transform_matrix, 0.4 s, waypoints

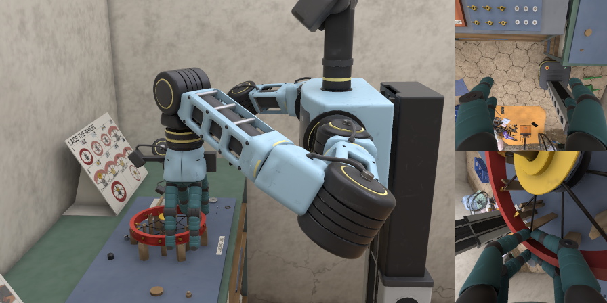R 402 -238 85, -54 38 -75, 55 -52 -66, 0, tips 19 -8 130, 19 7 130, -19 5 129, -19 -5 129. L 331 340 334, 0 0 -100, 0 -100 0, 112, tips 19 66 131, 19 -66 131, -19 -66 131, -19 66 131. Base. Camera 201 1058 683, 8 -95 -30, -100 -8 -2
right matrix: 0.640 0.550 -0.536 0.402 0.765 -0.516 0.385 -0.238 -0.065 -0.657 -0.751 0.085; gripper: 0.000; thumb: 0.019 -0.008 0.130; index: 0.019 0.007 0.130; middle: -0.019 0.005 0.129; ring: -0.019 -0.005 0.129
left matrix: 1.000 0.000 -0.002 0.331 0.000 -1.000 0.001 0.340 -0.002 -0.001 -1.000 0.334; gripper: 0.112; thumb: 0.019 0.066 0.131; index: 0.019 -0.066 0.131; middle: -0.019 -0.066 0.131; ring: -0.019 0.066 0.131
base: 0.000 0.000 0.000

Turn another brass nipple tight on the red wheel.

right matrix: 0.683 0.563 -0.465 0.400 0.718 -0.633 0.289 -0.237 -0.131 -0.531 -0.837 0.087; thumb: 0.019 0.006 0.123; index: 0.019 -0.016 0.117; middle: -0.019 -0.015 0.117; ring: -0.019 0.014 0.118
